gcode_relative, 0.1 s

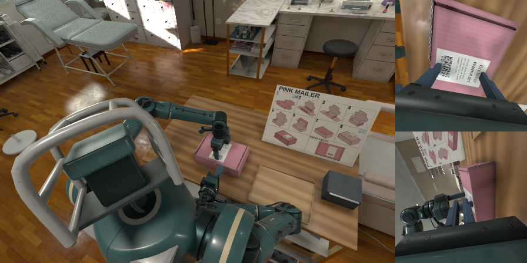R 364 -55 114, 98 2 -18, -18 0 -98, 10. L 485 -7 84, 3 0 -100, 100 -1 3, 91. Base. Camera -62 -248 897, 56 37 -74, 45 -89 -10

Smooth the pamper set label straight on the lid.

T1 G91 G1 X0.0 Y-2.2 Z1.6
T2 G91 G1 X-0.7 Y0.3 Z9.5 A0.0 B0.0 C0.0 S90.4
